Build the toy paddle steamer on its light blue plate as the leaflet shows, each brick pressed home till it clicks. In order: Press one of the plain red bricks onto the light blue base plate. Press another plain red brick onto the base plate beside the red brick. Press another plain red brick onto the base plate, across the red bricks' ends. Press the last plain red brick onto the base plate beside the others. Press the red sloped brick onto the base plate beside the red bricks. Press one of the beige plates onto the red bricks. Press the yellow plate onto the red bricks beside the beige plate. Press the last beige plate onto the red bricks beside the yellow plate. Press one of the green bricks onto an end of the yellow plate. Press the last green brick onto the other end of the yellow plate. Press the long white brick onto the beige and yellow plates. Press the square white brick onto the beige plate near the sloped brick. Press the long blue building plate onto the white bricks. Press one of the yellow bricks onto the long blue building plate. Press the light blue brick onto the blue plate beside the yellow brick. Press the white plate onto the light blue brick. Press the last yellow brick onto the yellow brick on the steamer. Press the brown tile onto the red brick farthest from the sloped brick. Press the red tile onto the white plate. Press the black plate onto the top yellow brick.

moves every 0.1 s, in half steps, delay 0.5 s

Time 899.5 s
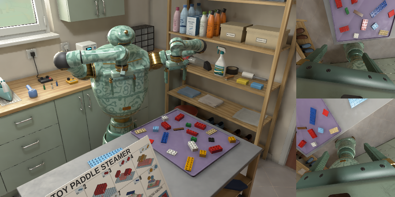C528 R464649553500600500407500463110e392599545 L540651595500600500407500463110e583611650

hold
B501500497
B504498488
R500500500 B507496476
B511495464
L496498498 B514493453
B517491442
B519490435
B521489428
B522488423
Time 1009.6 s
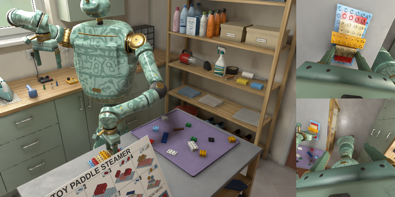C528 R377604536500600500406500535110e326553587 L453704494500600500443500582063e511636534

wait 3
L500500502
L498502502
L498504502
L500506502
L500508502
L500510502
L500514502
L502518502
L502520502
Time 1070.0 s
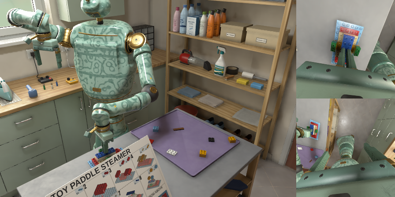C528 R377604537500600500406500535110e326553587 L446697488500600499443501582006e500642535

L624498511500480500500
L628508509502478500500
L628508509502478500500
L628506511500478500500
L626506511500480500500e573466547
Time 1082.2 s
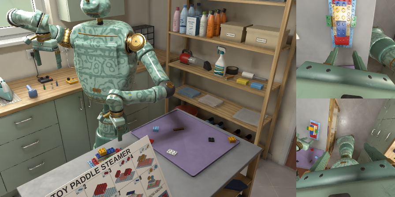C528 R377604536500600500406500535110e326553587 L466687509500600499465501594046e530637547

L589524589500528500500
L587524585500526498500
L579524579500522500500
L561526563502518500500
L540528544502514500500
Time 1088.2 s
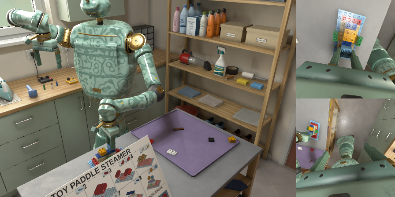C528 R377604536500600500406500535110e326553587 L453693493500600500443500582031e509642538

L500502500498498500500
L500502500
hold
L500500500
hold
hold
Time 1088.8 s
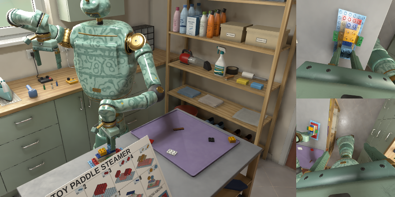C528 R377604536500600500406500535110e326553587 L453694493500600500443500582031e509642538

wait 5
L498500502
L498502502
L500504502
L500508500
L500508500
L500512500
L500516500
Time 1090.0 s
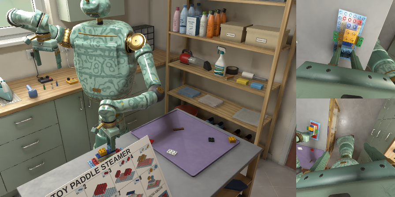C528 R377604536500600500406500535110e326553587 L453694493500600499443500582031e509643538

L500518500
L500518500
hold
hold
hold
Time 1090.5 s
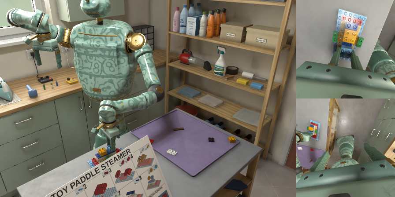C528 R377604537500600500406500535110e326553587 L453696493500600499443501582031e508643539

L502508502
L502502502502502500510
L502500502
hold
hold
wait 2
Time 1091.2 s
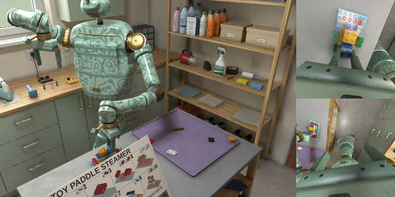C528 R377604537500600500406500535110e326553587 L453696493500600499443501582031e508643539

L500476500
L508456502500502500500
L540454506498518500500e540482504
L576468511500536500505e566484519
L604484515500548500500
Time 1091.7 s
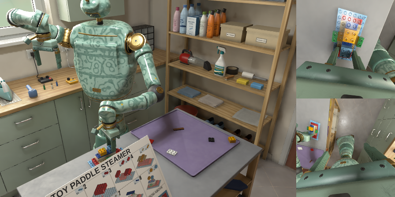C528 R377604536500600500406500535110e326553587 L453696493500600500443500582041e508643539

L616498517500552502500
L620506519500552502500
L618510519500554500500
L618518517500554498500
L618524517500554500500e567464555
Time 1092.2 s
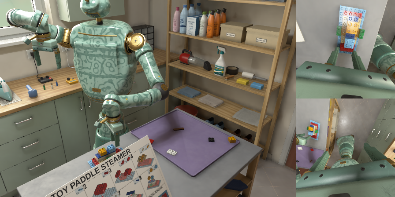C528 R377604536500600500406500535110e326553587 L464687495500600499458501591046e521638541

L616526517500554500500e559462553
L618528519500554500500e553456547
L612528517500550500500e544456540
L602530515498544498500
L576530511498534498500
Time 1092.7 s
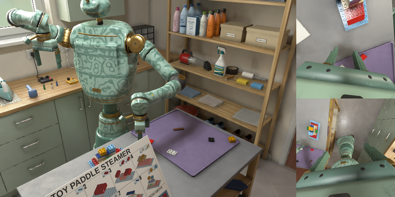C528 R377604536500600500406500535110e326553587 L492689499500600499501501600046e540631552

L550528509500526498500
L524522506500516500500
L506516502
L498510502
hold
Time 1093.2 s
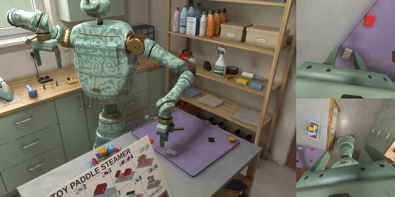C528 R377604536500600500406500535110e326553587 L520697503500600500545500589046e552621564

L500500500
L500500500
hold
hold
hold
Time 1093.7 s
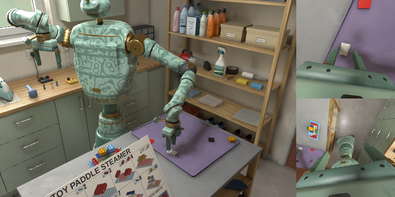C528 R377604536500600500406500535110e326553587 L527702504500600500556500583046e553622566

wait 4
L498512498500502500500
L498526496
L498534498500502500500
L498532500
L498520500
L500510502
hold
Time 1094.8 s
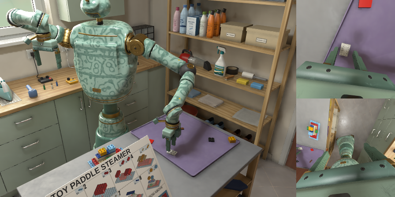C528 R377604536500600500406500535110e326553587 L527705503500600500557500582046e552625566

hold
L500500500
hold
hold
hold
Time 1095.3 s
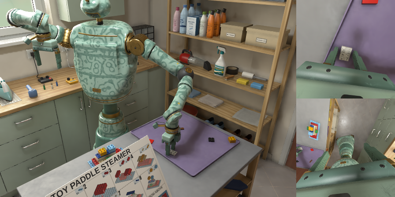C528 R377604536500600500406500535110e326553587 L527710503500600500557500582046e550628566

L500498500500500500487
hold
hold
hold
L500500502500500500488
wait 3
L500498500
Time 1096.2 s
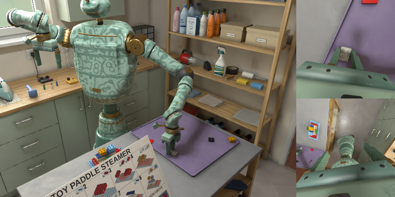C528 R377604536500600500406500535110e326553587 L527710503500600500557500582033e550628566

hold
L500486500
L500466500
L484448498500492500500
L456436494500476500500
L424436489502462500500
L398450485502454500500
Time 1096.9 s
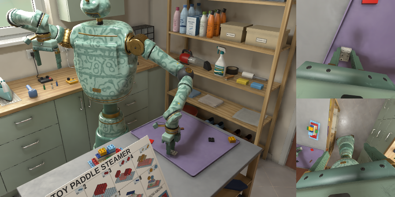C528 R377604536500600500406500535110e326553587 L527709503500600500557500582031e550628566

L384460481502448500500e454546458
L380464483502444500500e444550455
L378466483500442500500
L378472483500444500500
L376480483500444500500
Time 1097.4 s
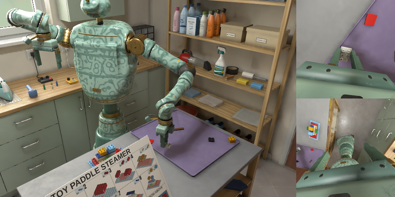C528 R377604536500600500406500535110e326553587 L516696502500600500540500592031e551622563

L376488481500442500500
L378494483500444500500
L382498485500450500500e406524457
L404504489500458502500e418522471
L434514493500468502500
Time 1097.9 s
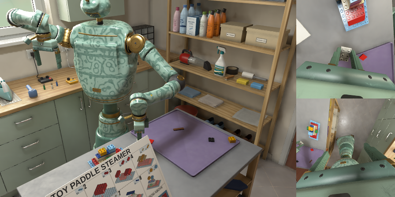C528 R377604536500600500406500535110e326553587 L485688497500600500491500600031e536633550

L464518496500478500500
L488512498
hold
hold
hold
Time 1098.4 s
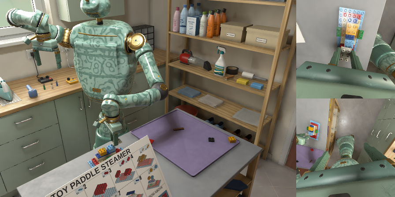C528 R377604536500600500406500535110e326553587 L456688493500600500449500586031e513639538

hold
L500502502498498500500
L498504502
L498504502
hold
hold
